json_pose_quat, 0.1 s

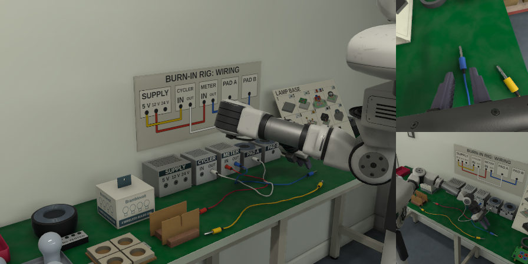R 647 -385 59, -3 -66 -75, -100 5 -1, 26. Base. Camera -127 924 637, 68 -67 -29, -70 -72 0
{"arm": {"position": [0.647, -0.385, 0.059], "rotation": [0.253, 0.646, -0.678, 0.245], "gripper": 0.026}, "base": [0.000, 0.000, 0.000]}

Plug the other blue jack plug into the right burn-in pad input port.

{"arm": {"position": [0.647, -0.389, 0.055], "rotation": [0.253, 0.644, -0.679, 0.245]}}
